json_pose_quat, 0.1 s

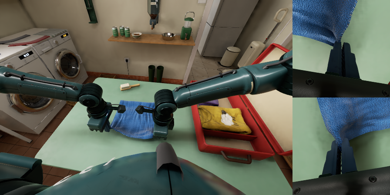R 332 -9 56, 0 1 -100, 100 0 0, 4. L 326 221 54, -1 0 -100, -100 1 1, 2. Base. Head 9 46. Camera 109 12 507, 69 10 -72, 15 -99 0
{"right": {"position": [0.332, -0.009, 0.056], "rotation": [0.003, -0.707, -0.707, -0.004], "gripper": 0.004}, "left": {"position": [0.326, 0.221, 0.054], "rotation": [0.003, 0.704, -0.711, -0.005], "gripper": 0.002}, "base": [0.000, 0.000, 0.000], "head": [0.149, 0.800]}

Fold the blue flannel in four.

{"right": {"position": [0.322, -0.009, 0.051], "rotation": [0.003, -0.706, -0.708, -0.004]}, "left": {"position": [0.316, 0.221, 0.049], "rotation": [0.004, 0.703, -0.712, -0.006], "gripper": 0.000}}
